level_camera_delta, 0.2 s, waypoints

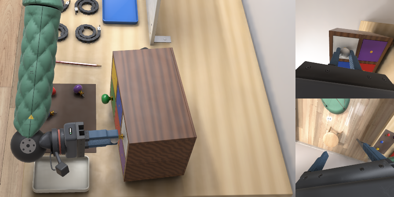R -582 822 759, 0 100 0, 79 0 61, 110. L 21 1056 664, 99 0 17, -2 99 11, 28. Camera 1222, 8 80 60, 99 -10 0

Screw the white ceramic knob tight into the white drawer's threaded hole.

R500500500500500500500 L501500500475500495515
